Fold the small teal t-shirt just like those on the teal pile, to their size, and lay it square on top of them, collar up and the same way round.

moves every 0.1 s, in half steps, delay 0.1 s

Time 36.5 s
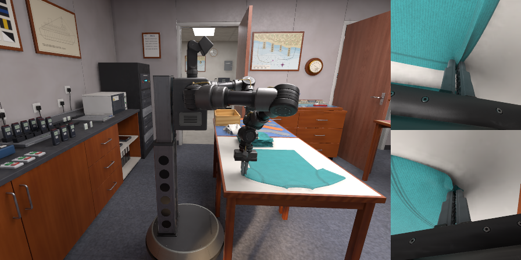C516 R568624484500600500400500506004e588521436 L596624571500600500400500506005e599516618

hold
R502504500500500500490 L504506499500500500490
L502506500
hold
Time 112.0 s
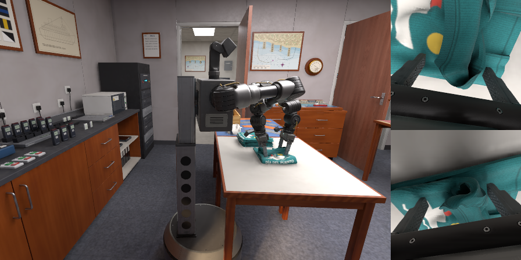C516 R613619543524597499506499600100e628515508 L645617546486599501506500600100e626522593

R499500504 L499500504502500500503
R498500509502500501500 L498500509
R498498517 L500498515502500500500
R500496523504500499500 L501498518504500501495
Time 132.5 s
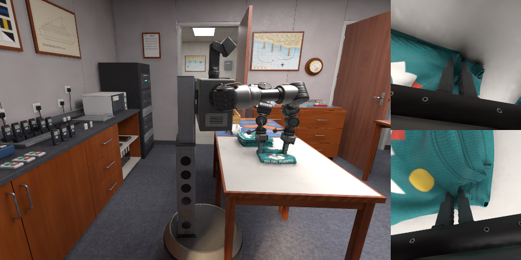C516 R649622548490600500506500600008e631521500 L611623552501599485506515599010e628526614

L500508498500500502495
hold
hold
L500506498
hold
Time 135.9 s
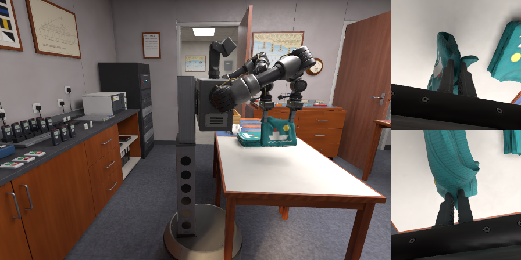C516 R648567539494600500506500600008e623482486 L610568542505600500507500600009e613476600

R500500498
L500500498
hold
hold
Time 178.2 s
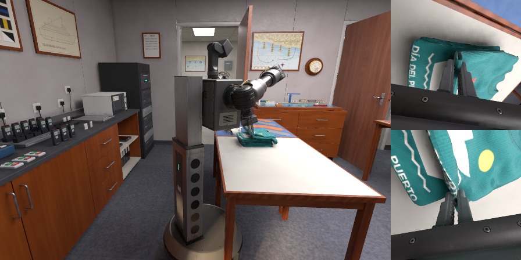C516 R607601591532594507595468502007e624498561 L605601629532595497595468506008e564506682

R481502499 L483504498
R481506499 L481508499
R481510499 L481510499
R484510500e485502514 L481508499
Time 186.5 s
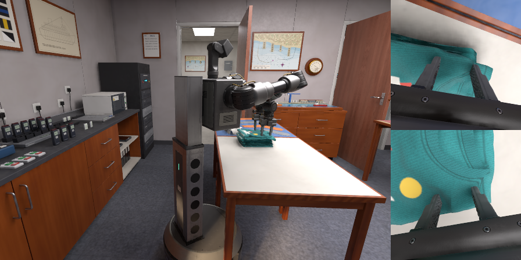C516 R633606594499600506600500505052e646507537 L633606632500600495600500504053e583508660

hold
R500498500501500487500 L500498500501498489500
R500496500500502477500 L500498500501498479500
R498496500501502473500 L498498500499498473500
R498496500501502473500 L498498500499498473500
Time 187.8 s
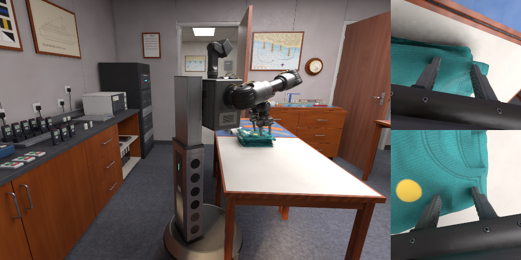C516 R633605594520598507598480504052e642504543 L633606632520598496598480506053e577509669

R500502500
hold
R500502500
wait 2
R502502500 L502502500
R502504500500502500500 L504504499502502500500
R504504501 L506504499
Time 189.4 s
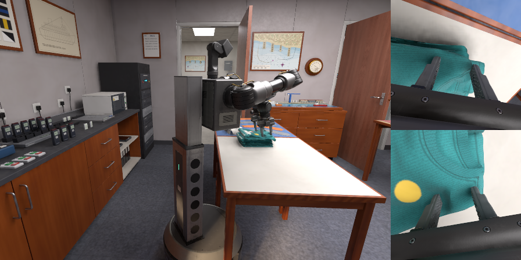C516 R635606594520598507598480503052e642504543 L635606632520598496598480505053e578508667

hold
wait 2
R504502501 L509504502
R508502500 L513504503
R510504499 L515504500498498499500
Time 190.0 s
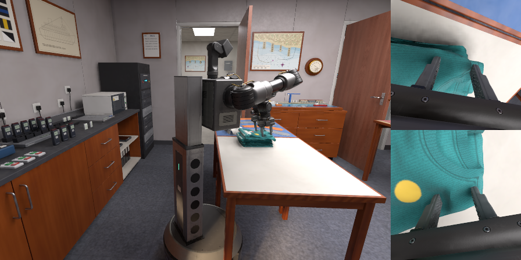C516 R636606594520598507598480503052e642504542 L636606632520598496598480505053e579508667

R510502499 L513504501
R508502500 L513504501
R507502502 L510504499
R504502501 L508504500
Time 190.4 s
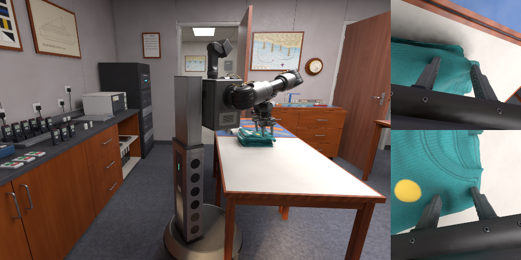C516 R637606594520598507598480503052e642504542 L638606632520598495598480506053e579509666

hold
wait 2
R502500501 L504500501501502498500
R504496501500498500500 L504496501
R502486501 L504484501
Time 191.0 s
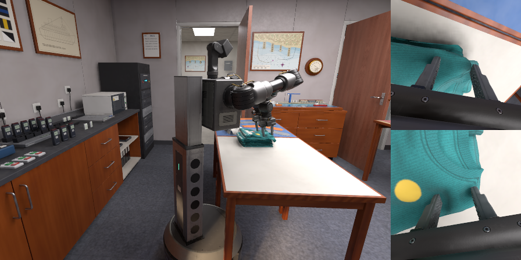C516 R637606594520598507598480503052e642504542 L638606632520598496598480505053e579509666

R502472500 L502470500
R504450499 L495450497
R504434499 L487432497
R491422496 L476422496
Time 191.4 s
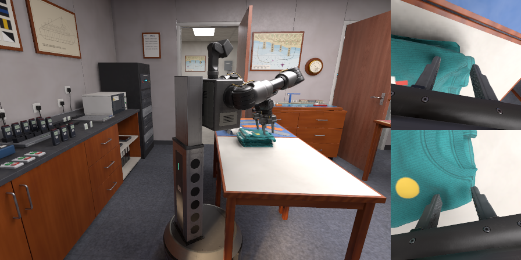C516 R638599594519598507598480504052e642500540 L638600632521598496598480505053e578504666

R474416494e481434488 L467416494
R459420494500500498500e473432492 L457418492
R451422494 L450422492501500498500
R447434493500500498500 L447434495
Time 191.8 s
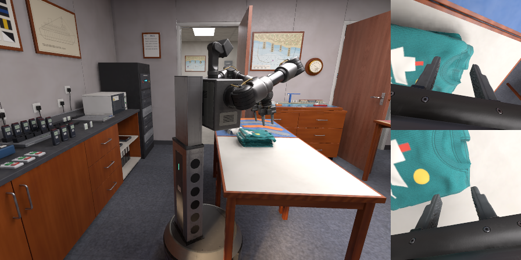C516 R634582593520598507598479504052e638487537 L632582631521598496598479505053e571492669

R449446494500500498500 L451444496500500498500
R468470498500500498500 L470470497
L489490499
R502500500
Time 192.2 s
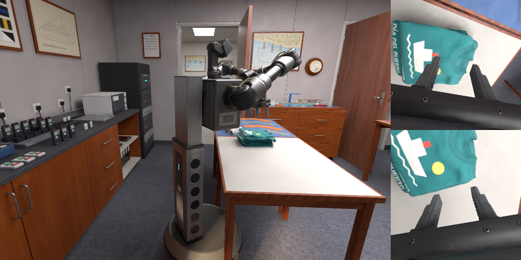C516 R624571592522597507597478504052e633478537 L622571630523597496597477505053e563484672

hold
hold
hold
R496498501
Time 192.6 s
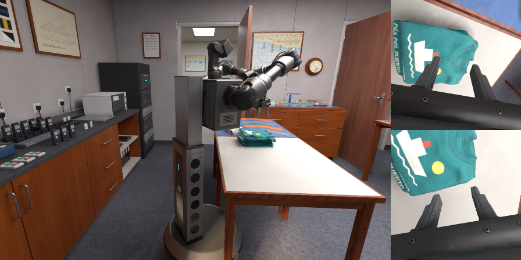C516 R624571592522597507597478504052e633478537 L622571630523597496597477505053e563484672

R498498500 L498500500
R500498500
hold
hold
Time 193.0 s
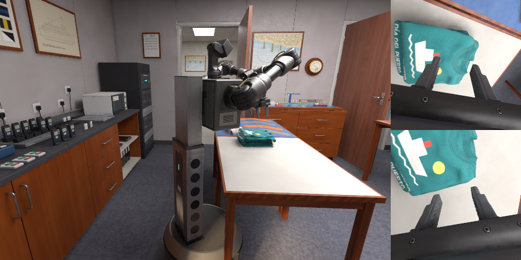C516 R624571592522597507597478504052e633478537 L622571630523597496597477505053e563484672

hold
R524508504500502502500 L531506500500500502497
R550520508500502506493 L560516501500500506493
R562540507499500511500 L568538501499500513500
R559558504500500515488e534548487 L560558501500500515492
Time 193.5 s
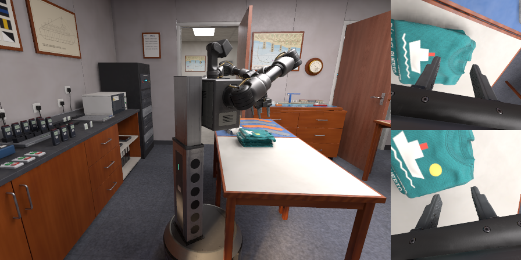C516 R628572593520598507598480503052e635480536 L628572630521598496598479505049e568486669

R550570504500500516500e534556489 L552570503500500516500
R544574501500498516497e535564491 L546574503500500516496
R535574501500498516500e530562495 L537572501500502515500
R529566501500500515500 L529566501499502513500
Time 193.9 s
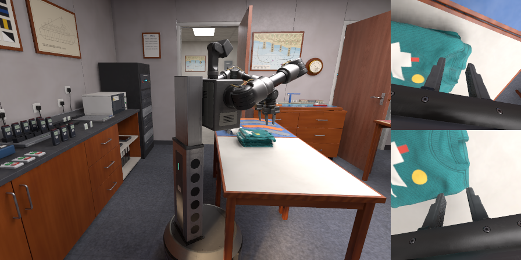C516 R640586594508599506600491504037e643492534 L640586631508600496600492505037e581496658

R518554499501500510500 L517554502501500510500
R506538500 L506540500
R500520500500500502500 L500520500500500502500
R498506500
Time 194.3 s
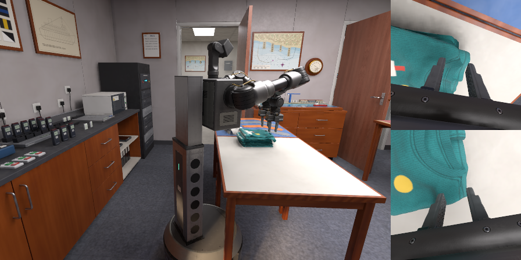C516 R644598594500600506600500504037e646502534 L644598631500600495600500504037e588505651

hold
hold
hold
L500500500
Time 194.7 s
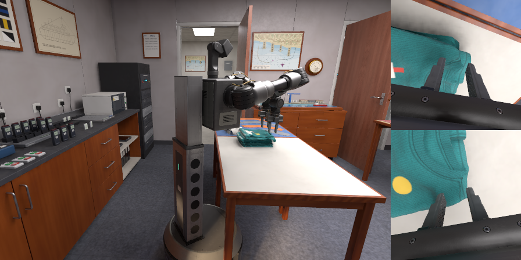C516 R644599594500600506600500504037e646503534 L644599631500600495600500504037e588506651

hold
L502500500
hold
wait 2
R500510498500498502500 L500514502500500508500
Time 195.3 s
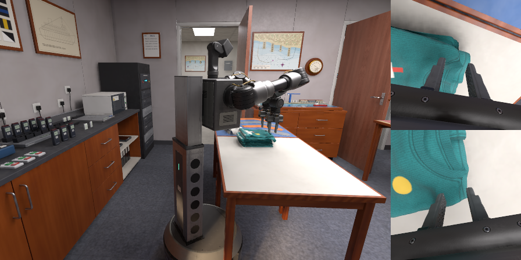C516 R644599594500600506600500504037e646503534 L644599631500600495600500504037e588506650

R501522496500498506500 L500526502498500517500
R503530495500498508500 L502536500499502519500
R504530499 L504536499498502517500
R500524500501500504500 L500530498499500513500
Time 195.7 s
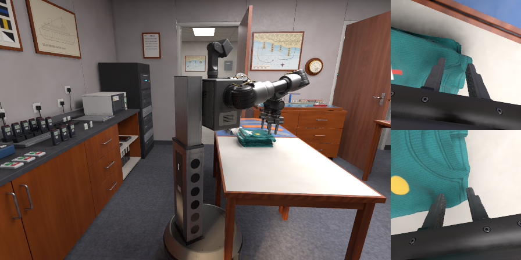C516 R644603593496600506600504505037e647506534 L644604631491599495599510504037e592511643

R496516501500500502493 L498518499500500508494
R496508499 L496508501
R494502500500500500487 L494502500500500500490
R494500500 L492500500502500500490
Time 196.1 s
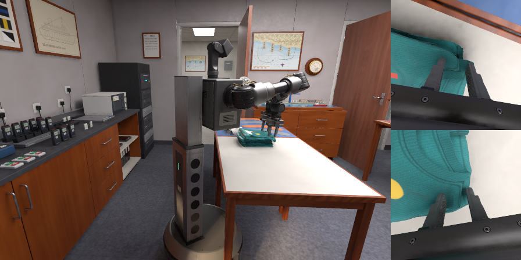C516 R644607593494600506600505505030e648509534 L644608631483598494599517503034e595517636

R494500500500500500493 L494500500502500500490
R494500500 L494500500500500500500
R494500500500500500496 L494500500500500500496
R492500500 L492500500
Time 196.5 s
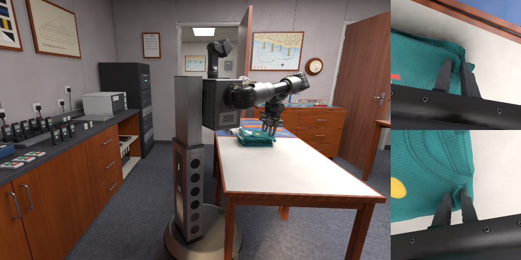C516 R643607593494600506600505505017e648509534 L643608631484599495599516504017e595515638

R492500500500500500494 L492500500500500500493
R492498500500500500494 L492500500500500500493
R492498500 L492500500
R494500500500500500495 L494500500
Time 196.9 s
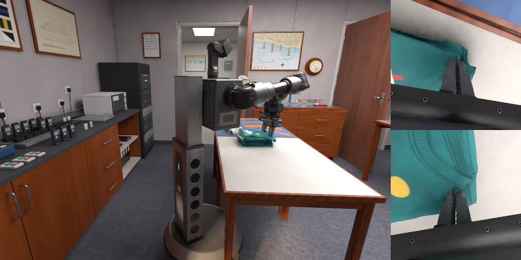C516 R641607593494600506600505505004e648509534 L641608631484599495599516504004e594514640

hold
hold
L500500500
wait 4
R502502500
hold
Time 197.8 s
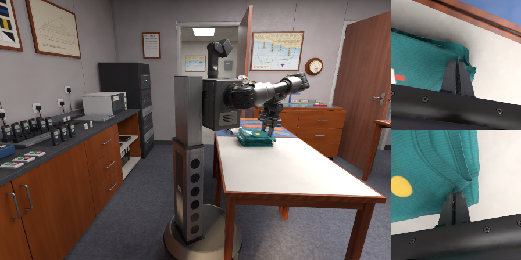C516 R640607593494600506600505505002e648509534 L641608631484599495599516504004e594514641

hold
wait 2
R500496502 L500494500500500498500
R500490502 L500488500499500496500
R502484501499500496500 L500484500498500492500
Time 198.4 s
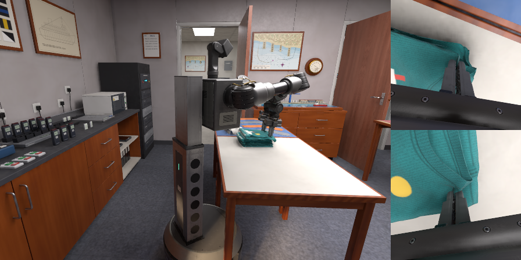C516 R641607593494600506600506505002e648509534 L641607631484599495599516504004e593514641

R502482500499500494500 L502482500499500490500
R504484501500500494500 L506480500501500487500
R506486500500502494500e495484503 L508482500501500487500
Re495486503 L506490500500500492500
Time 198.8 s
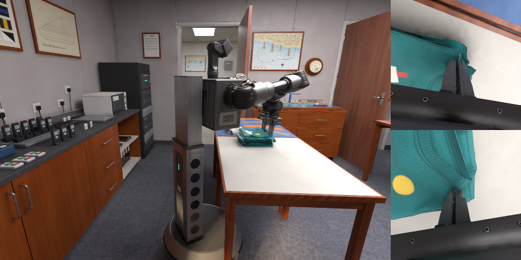C516 R641603593497600506600502505002e647506534 L641604631491599494600509504004e591510647

R500498500500500498500 L502496500
hold
hold
hold
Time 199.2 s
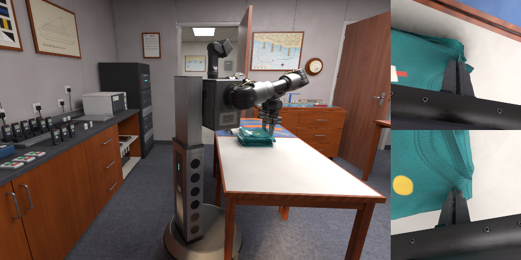C516 R642602593500600506600500504002e646504534 L642602631495600494600505504004e589508649

L498510499501498498500
L496518499501498496500
L494518500500498494500
L498512500500500492512
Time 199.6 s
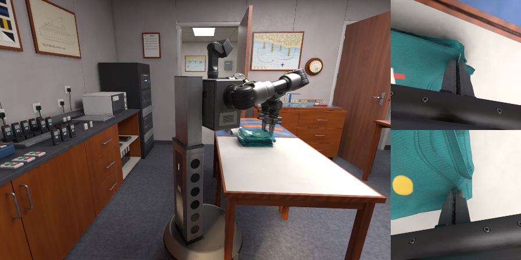C516 R642602593500600506600500504002e646504534 L642605630497600495600503505004e589510650

L504508499
L508504500500500498519
L510502499
L510500499500500500506
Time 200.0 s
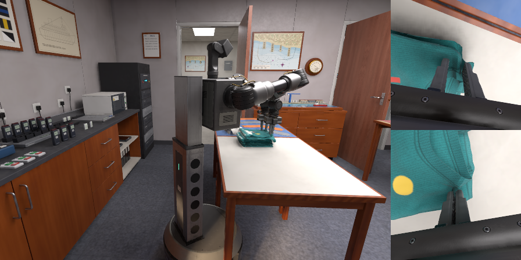C516 R642602593500600506600500504002e646504534 L643606631500600495600500505025e588511652

L508500500
L506500500
L504500501
hold
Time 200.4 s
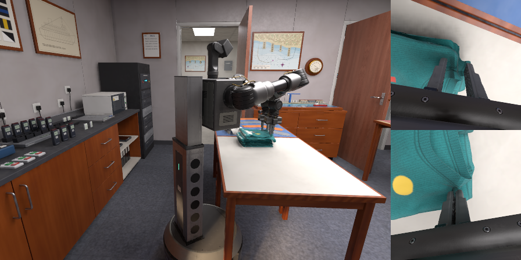C516 R642602593500600506600500504002e646504534 L644606631500600495600500505031e589511651

hold
hold
L496498499502500500492
L494496500502500500484
L492496500
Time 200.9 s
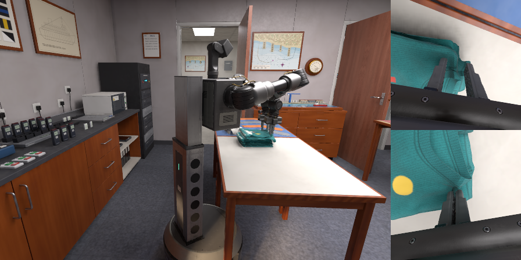C516 R642602593500600506600500504002e646504534 L644606630500600495600500505030e589511650

L492496500500500500477
L492498500
L492500500
L494500500
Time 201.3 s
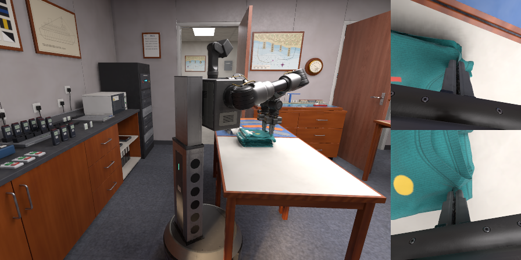C516 R642602593500600506600500504002e646504534 L642606631500600496600500505003e588510652

hold
hold
hold
L500494500
L502488500
